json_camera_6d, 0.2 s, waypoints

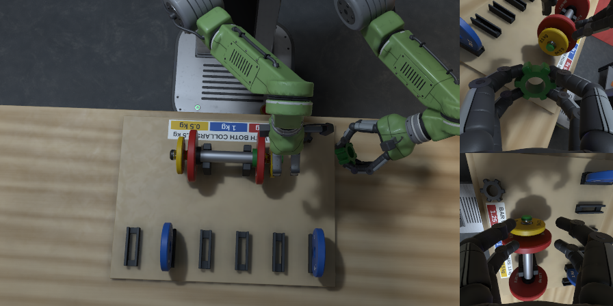R 117 1 1181, 6 38 92, 0 92 -38, 54, tips 18 -35 146, 18 35 147, -18 35 147, -18 -35 146. L 259 -2 1198, -74 29 61, -39 -92 -4, 27, tips 18 21 146, 18 -22 146, -18 -25 146, -18 21 146. Base. Camera 1327, 0 -23 -97
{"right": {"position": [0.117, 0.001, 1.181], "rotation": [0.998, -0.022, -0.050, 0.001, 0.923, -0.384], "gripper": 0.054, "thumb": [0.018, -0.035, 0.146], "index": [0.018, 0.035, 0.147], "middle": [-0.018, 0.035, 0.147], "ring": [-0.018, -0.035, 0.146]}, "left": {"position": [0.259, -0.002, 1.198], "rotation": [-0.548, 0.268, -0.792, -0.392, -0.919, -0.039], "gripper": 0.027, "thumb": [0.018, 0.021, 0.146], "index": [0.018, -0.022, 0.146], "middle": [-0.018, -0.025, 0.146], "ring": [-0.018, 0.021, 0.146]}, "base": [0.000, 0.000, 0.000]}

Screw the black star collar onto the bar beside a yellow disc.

{"right": {"position": [0.146, -0.021, 1.218], "rotation": [0.999, 0.002, -0.037, -0.014, 0.945, -0.326], "gripper": 0.054, "thumb": [0.018, -0.035, 0.146], "index": [0.018, 0.035, 0.147], "middle": [-0.018, 0.035, 0.147], "ring": [-0.018, -0.035, 0.146]}, "left": {"position": [0.291, -0.003, 1.210], "rotation": [-0.516, 0.270, -0.813, -0.381, -0.922, -0.065], "gripper": 0.012, "thumb": [0.019, -0.008, 0.132], "index": [0.017, 0.020, 0.123], "middle": [-0.020, 0.017, 0.124], "ring": [-0.019, -0.019, 0.123]}, "base": [0.000, 0.000, 0.000]}
